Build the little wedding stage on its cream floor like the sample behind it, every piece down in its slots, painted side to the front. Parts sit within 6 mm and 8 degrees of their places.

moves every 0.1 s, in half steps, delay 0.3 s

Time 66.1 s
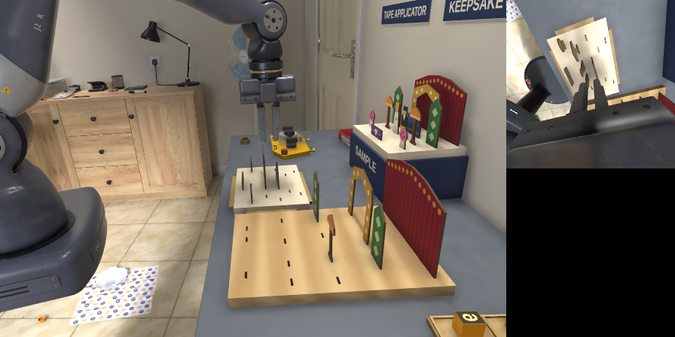C522 R506555421500600499600500501014e440452391

R529498393
R529500393
R527502394
R528504396
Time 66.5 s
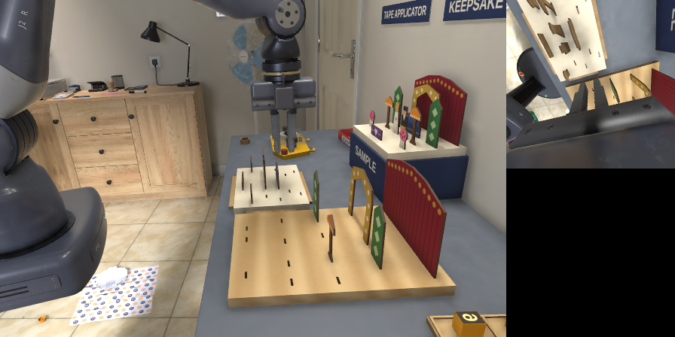C522 R512555398500600499600500501014e441452382

R527506399
R527510400
R523514417
R517518436
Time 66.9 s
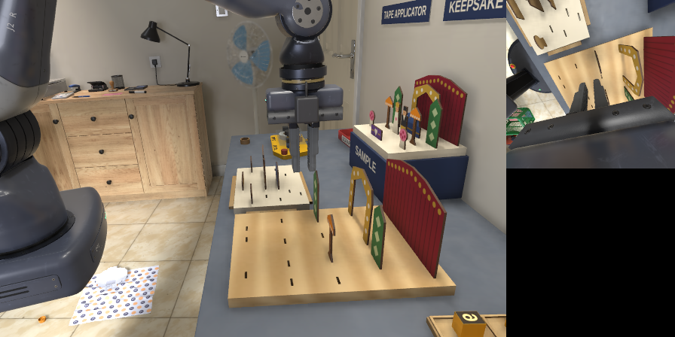C522 R518555375500600499600500501014e445453373

R511520460
R503520480
R502512493
R499504498
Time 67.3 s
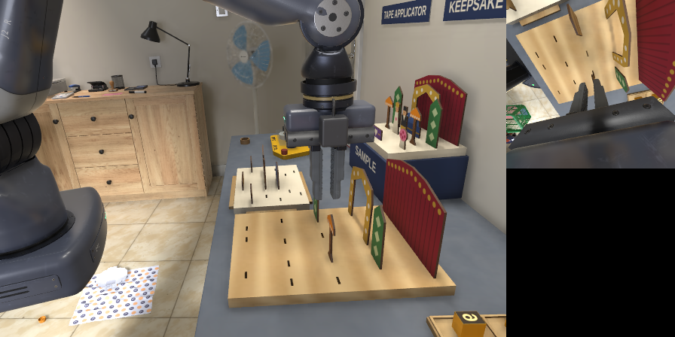C522 R523558356500600499600500501014e450457365

hold
hold
R498510501
R498522501
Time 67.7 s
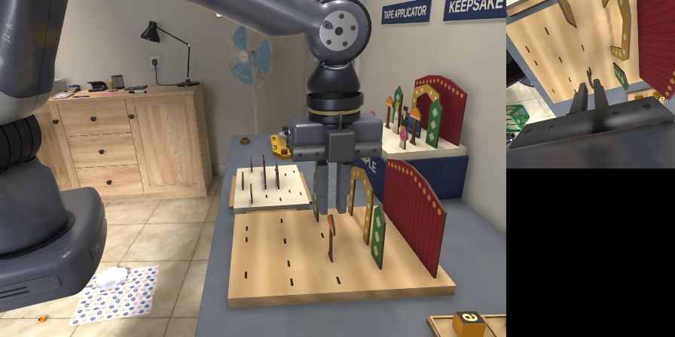C522 R524561354500600498600500501014e452458364

R498532501502498499500
R497536499
R499532498
R500522500
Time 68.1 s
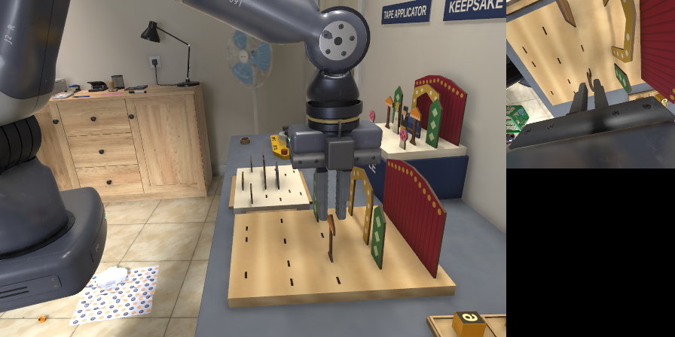C522 R524565354500600499600500501014e453459364

hold
R498502501
R498500501499500498486
hold
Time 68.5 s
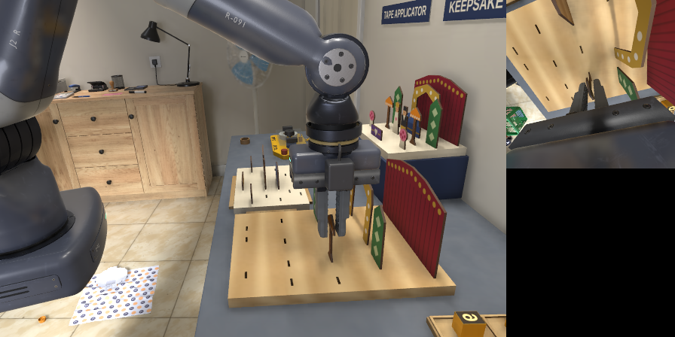C522 R524571354500600499600500502014e456461363

hold
R499498498
hold
hold
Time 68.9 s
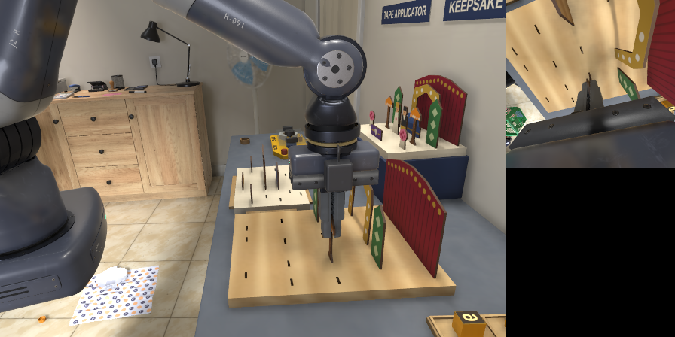C522 R524571354501600499600499502003e456461363

R500486500
R498472501
R498458501500500500500
R496452506
R487464528
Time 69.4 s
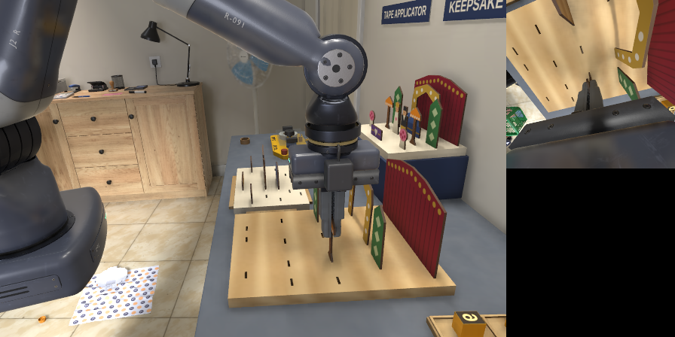C522 R524570354501600499600499502002e455461363

R476478551
R467488572
R461492585
R457494592
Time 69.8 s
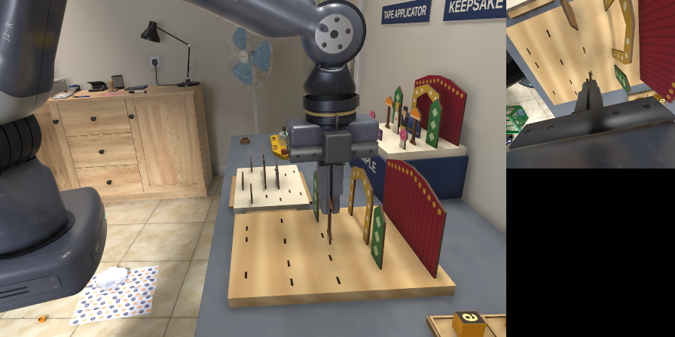C522 R523561357501600499600499502002e451457365

R459496592
R460500594
R460502594
R460506589
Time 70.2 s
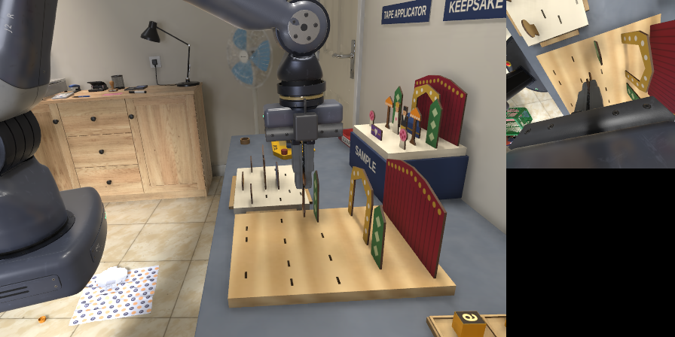C522 R515560374501600499600499502002e445453373

R461510585
R467516572
R476520551
R487522528
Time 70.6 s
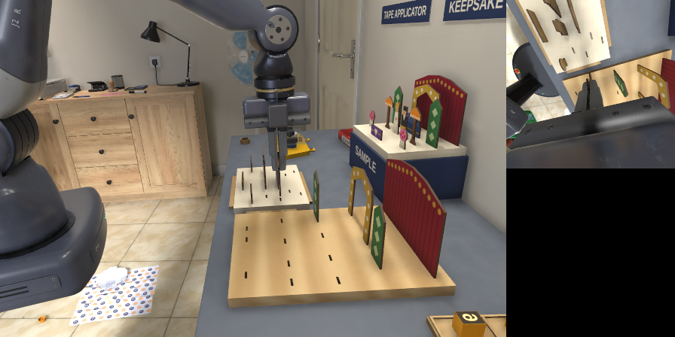C522 R507560395501600498600499502002e440451381

R494520513
R497512503
R499506498
hold
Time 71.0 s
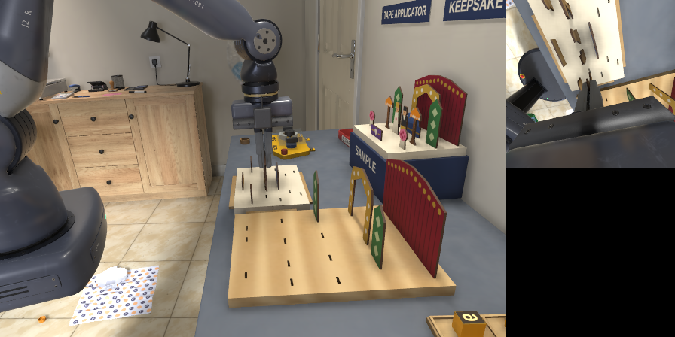C522 R502565407501600499600499502002e440451386

hold
hold
hold
hold
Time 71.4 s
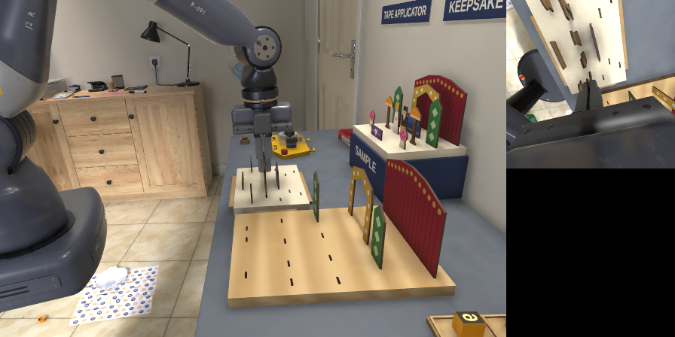C522 R501567407500600499600500502002e441452387

R498500501
R498504501
R497506499
R499504498
R499504498
R499504498
R499506498
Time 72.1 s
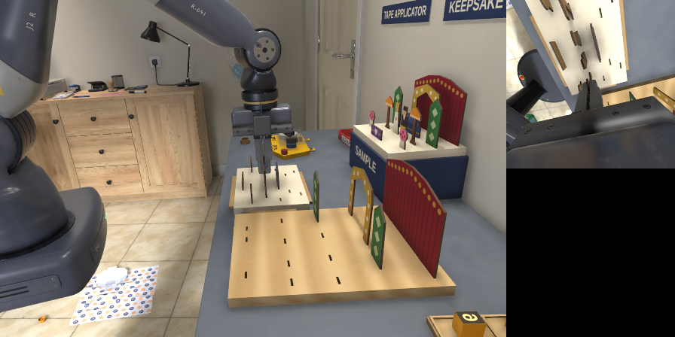C522 R501568408500600499600500502002e441452387

R500508500
R498510501
R497508499
R499506498
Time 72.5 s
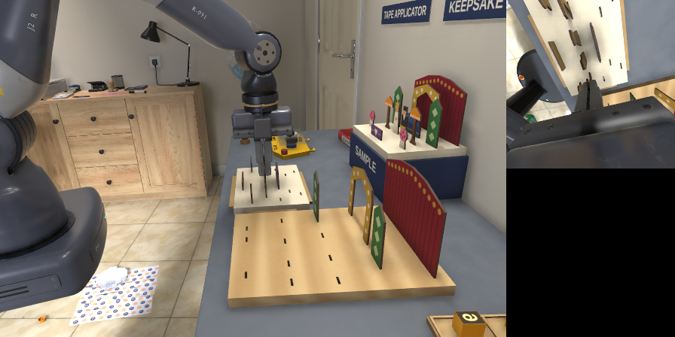C522 R501569407500600499600500502002e442453387

hold
R499500498500500500512
hold
hold
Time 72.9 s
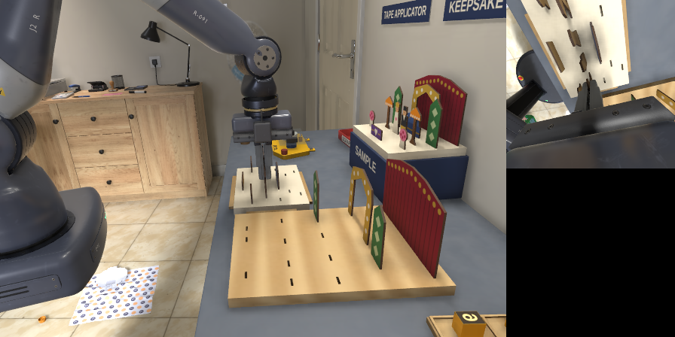C522 R501571408501600499600499502002e443453388

hold
hold
hold
hold
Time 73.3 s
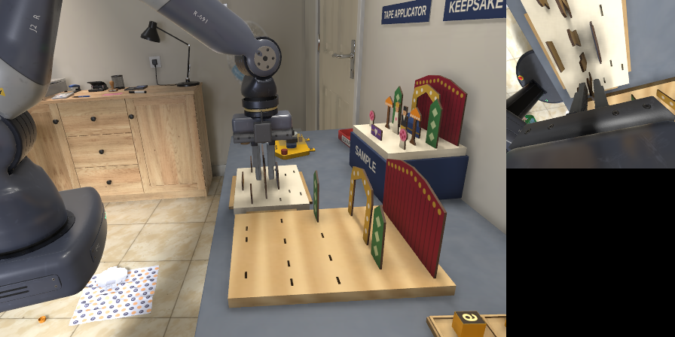C522 R501571407501600499600499502014e443453388

hold
hold
hold
hold
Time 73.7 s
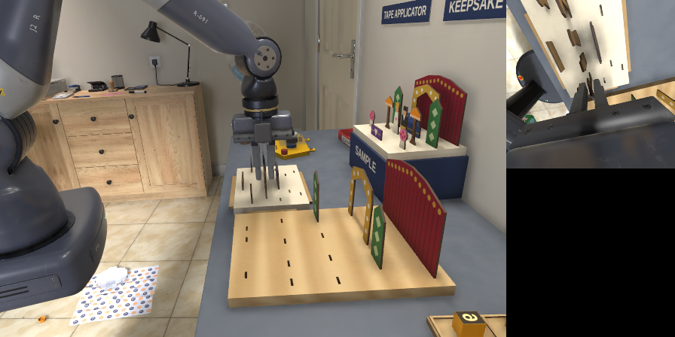C522 R501571407501600499600499502014e443453388

hold
R500488500
R498474501
R497454499
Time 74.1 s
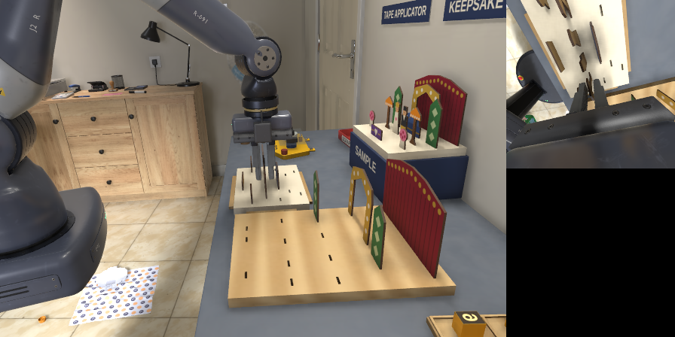C522 R501571407501600499600499502014e443453388

R500440496
R513442483
R529452468
R546468451
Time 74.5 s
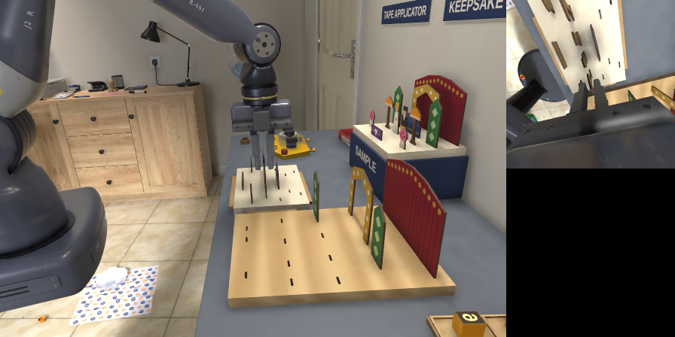C522 R501563408501600499600499502014e440451387

R558480438
R561494433
R557500436
R549504443
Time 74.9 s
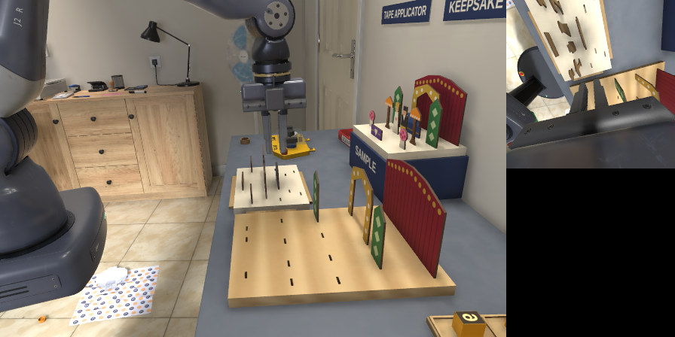C522 R509554400501600499600499502014e438450383

R538506458
R524508472
R512510485
R504508494
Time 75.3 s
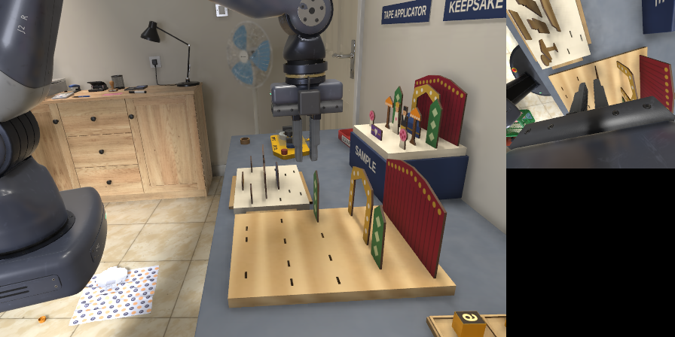C522 R521555387500600499600500502014e446454378

hold
hold
hold
R498510501498502501500
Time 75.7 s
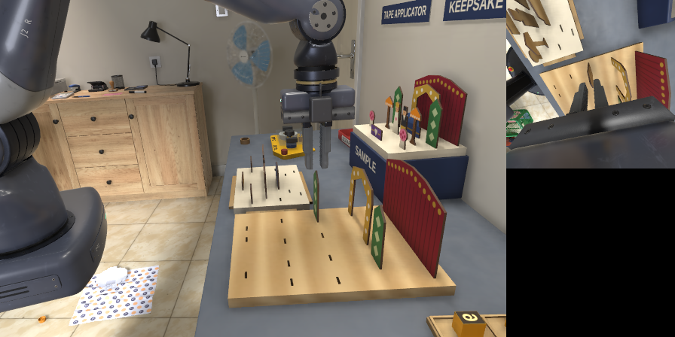C522 R523557384500600499600500502014e450456377

R498522501
R497536499
R497540499
R499534498
R500522500
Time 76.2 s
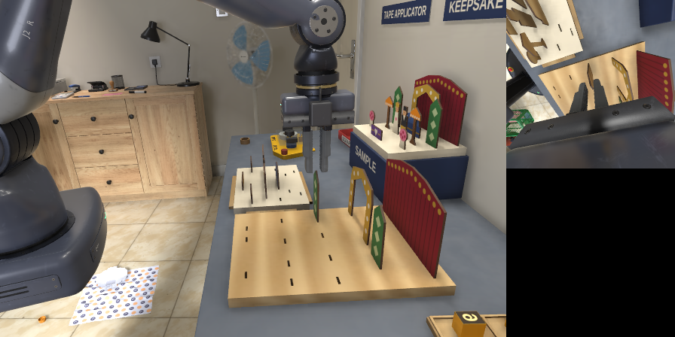C522 R523559384500600498600500501014e451457377

R500508500
hold
hold
R497498499500500500486
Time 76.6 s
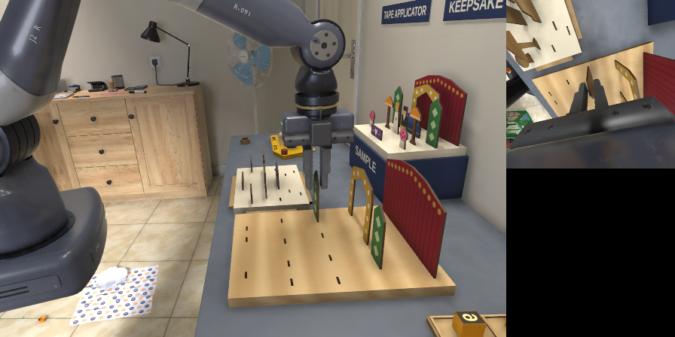C522 R523567384500600498600500501014e454460377

hold
hold
hold
hold
hold
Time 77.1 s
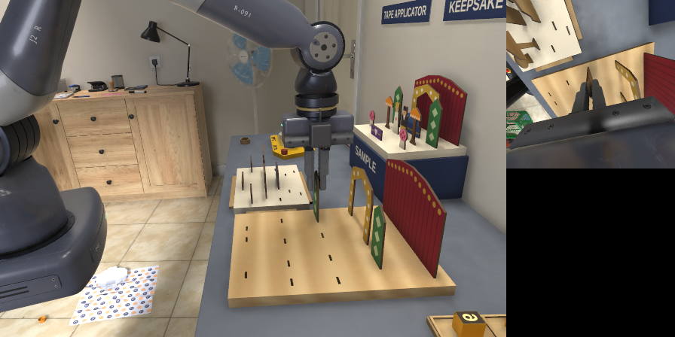C522 R523567384500600498600500501005e454460377

R500484500
R498466501
R494446513
R490434529
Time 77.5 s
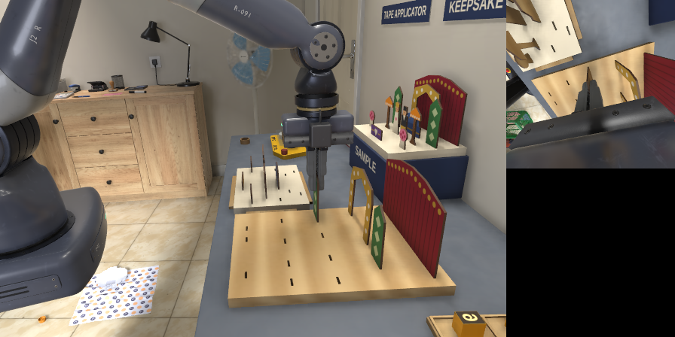C522 R523567384500600498600500501002e454460377

R482440560
R474456586
R473474600
R470486605
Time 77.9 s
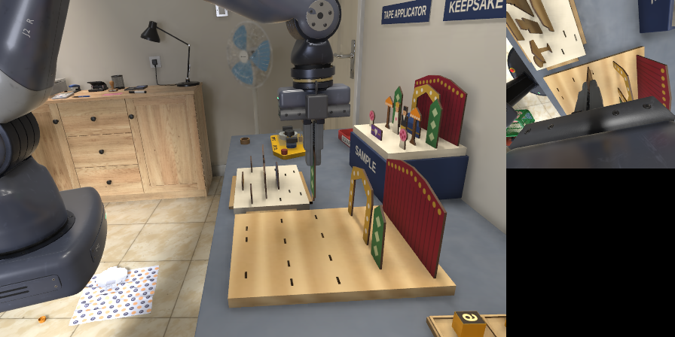C522 R522555389500600498600500501002e449456378

R470492605
R469496607
R470504605
R472508602
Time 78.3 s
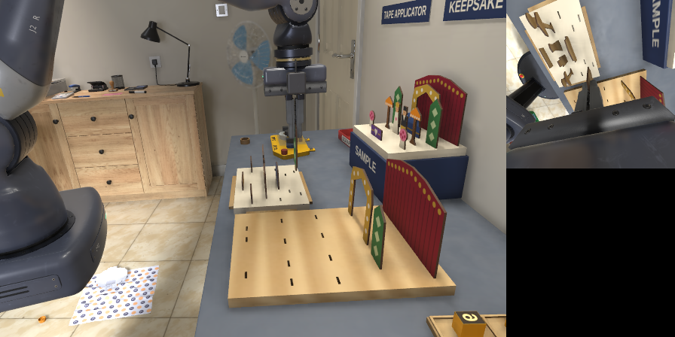C522 R516550411500600498600500501002e444454386

R473514593
R478522579
R486538548
R492546520
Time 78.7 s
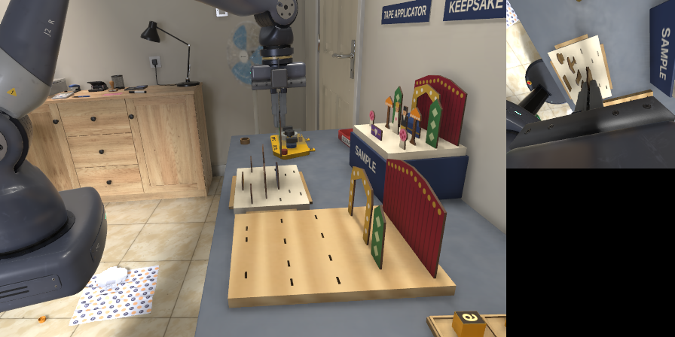C522 R510551434500600498600500501002e443456396

R497540503
R500528500
R499516498
hold
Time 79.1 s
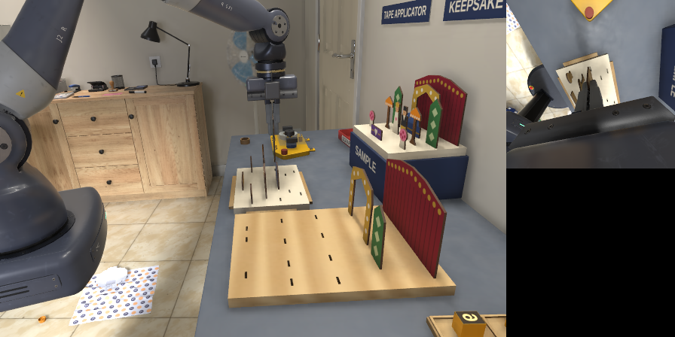C522 R508559443500600498600500501002e445460403

hold
R499498498
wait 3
R499500498
R499504498
R499506498
R499504496
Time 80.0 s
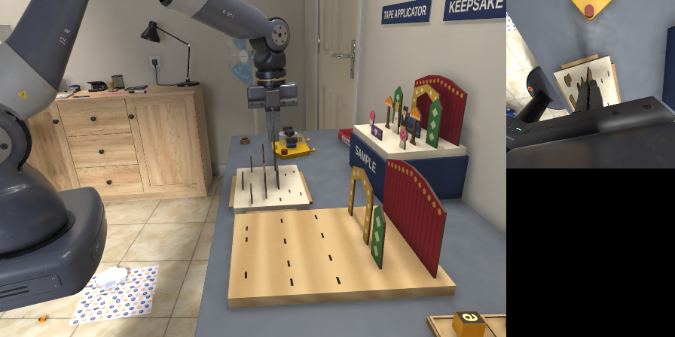C522 R508563443500600498600500501002e446461404

R499504498
R499504498
R499506498
R499506498
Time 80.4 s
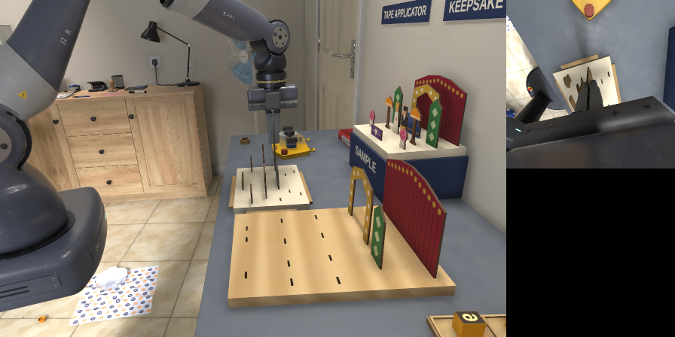C522 R508564443500600498600500501002e447462404

R499508498
R497508499
R497506499
hold
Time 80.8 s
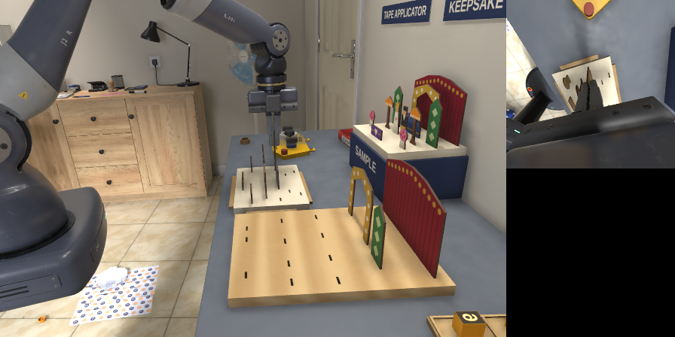C522 R508565443500600498600500501002e447462404

R499500498502500499512
hold
hold
hold
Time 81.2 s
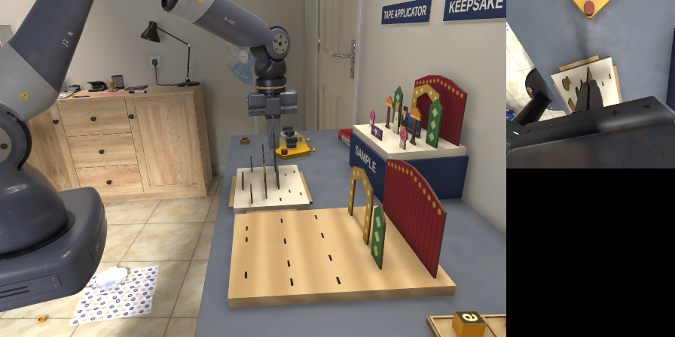C522 R508567443500600498600500501002e448463405

hold
hold
hold
R499484498
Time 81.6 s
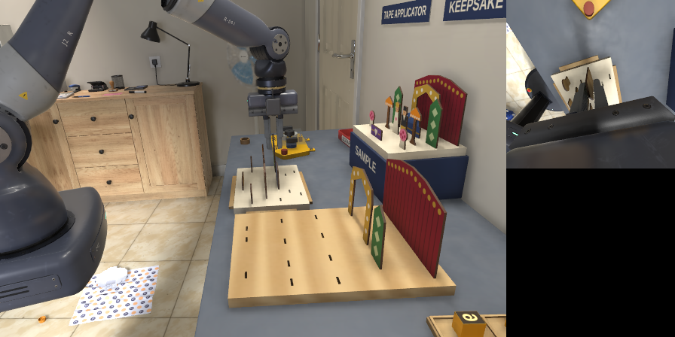C522 R508567443500600499600500501014e448463405

R499466496
R499446496
R499438492
R509442471
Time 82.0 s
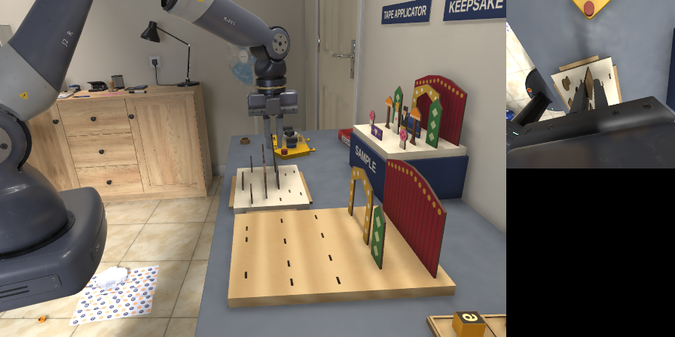C522 R508566443500600499600500501014e447462404

R518456444
R527468418
R532478403
R535486398
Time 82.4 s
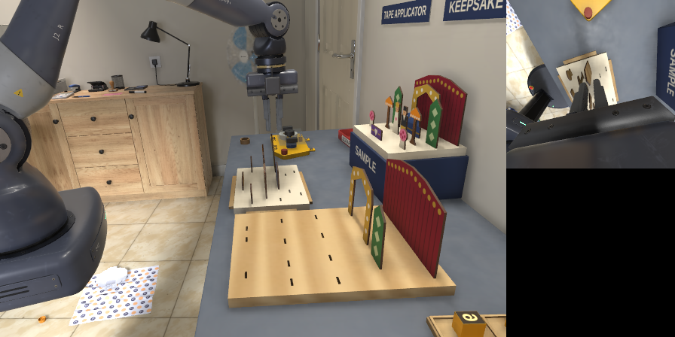C522 R509554441500600499600500501014e444458401

R534490396
R533494398
R536496395
R535498398
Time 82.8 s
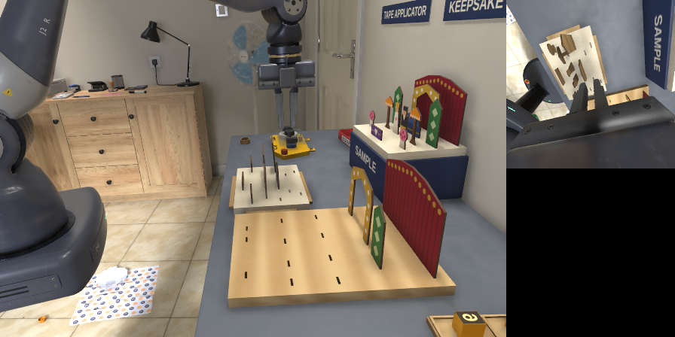C522 R516549421500600499600500501014e444455391

R534498396
R535500398
R535502398
R537504397
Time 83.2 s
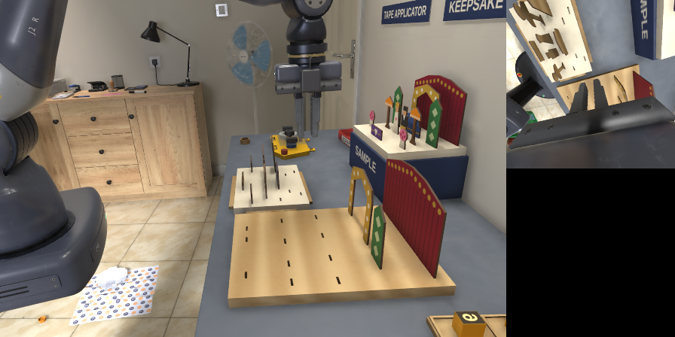C522 R523548399500600499600500501014e447455382

R535506398
R533510398
R532514403
R528520419
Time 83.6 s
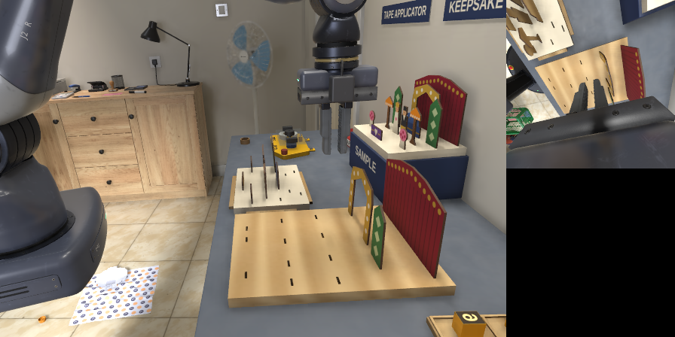C522 R531549376500600499600500501014e452458374

R520524439
R510524464
R505520483
R500512494
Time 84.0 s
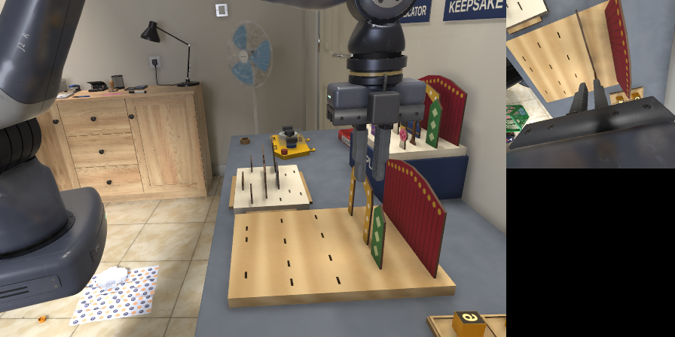C522 R538552356500600499600500501014e459464365

R499504498
R498500501
hold
hold
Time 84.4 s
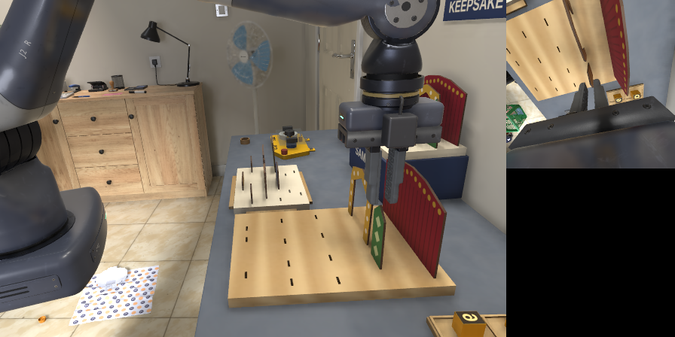C522 R540557350500600499600500501014e461467362

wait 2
R498508501
R498520501500498500500
R497534499
R497540499
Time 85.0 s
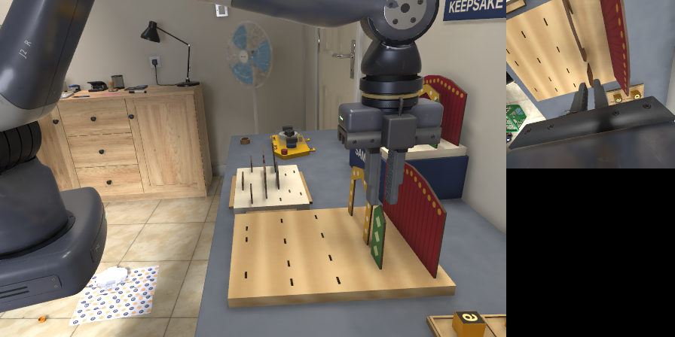C522 R540557351500600499600500501014e461467362

R497534499
R500520500
R498510501
hold
